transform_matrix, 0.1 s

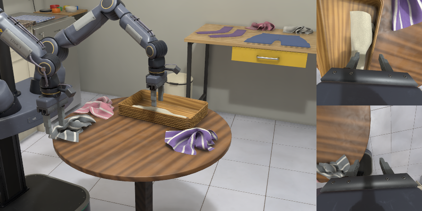R 399 -200 132, 0 0 -100, 5 -100 0, 62. L 579 235 103, 2 0 -100, 5 -100 0, 58. Camera 1275 -1134 731, -42 82 -39, 89 45 0
right matrix: 0.999 0.052 0.002 0.399 0.052 -0.999 0.001 -0.200 0.002 -0.001 -1.000 0.132; gripper: 0.062
left matrix: 0.999 0.046 0.018 0.579 0.046 -0.999 -0.003 0.235 0.018 0.004 -1.000 0.103; gripper: 0.058

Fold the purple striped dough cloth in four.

right matrix: 0.999 0.052 0.002 0.399 0.052 -0.999 0.002 -0.200 0.002 -0.002 -1.000 0.132
left matrix: 0.994 0.107 0.027 0.595 0.107 -0.994 0.005 0.211 0.027 -0.002 -1.000 0.106; gripper: 0.062
